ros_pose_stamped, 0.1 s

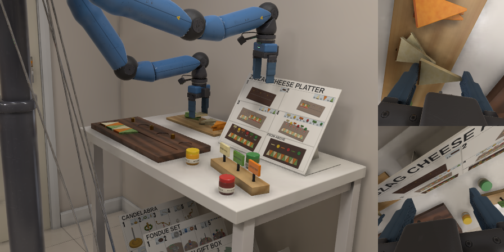R 717 -44 271, 0 0 -100, 0 -100 0, 94. L 588 284 68, 0 1 -100, -86 -51 0, 72. Base. Camera -23 -1486 520, 30 92 -26, 95 -30 2
right_pose: {position: {x: 0.7166, y: -0.0440, z: 0.2714}, orientation: {x: -1.000, y: 0.000, z: 0.000, w: 0.000}}
right_gripper: {position: 0.0940}
left_pose: {position: {x: 0.5882, y: 0.2840, z: 0.0681}, orientation: {x: -0.869, y: 0.495, z: 0.001, w: 0.003}}
left_gripper: {position: 0.0719}
base: {forward: 0.0000, left: 0.0000, turn_left: 0.000}

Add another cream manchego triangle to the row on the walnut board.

right_pose: {position: {x: 0.7162, y: -0.0439, z: 0.2718}, orientation: {x: -1.000, y: 0.000, z: 0.000, w: 0.000}}
left_pose: {position: {x: 0.5470, y: 0.2714, z: 0.0677}, orientation: {x: -0.950, y: 0.312, z: 0.001, w: 0.003}}
left_gripper: {position: 0.0709}
base: {forward: -0.0001, left: 0.0001, turn_left: 0.000}
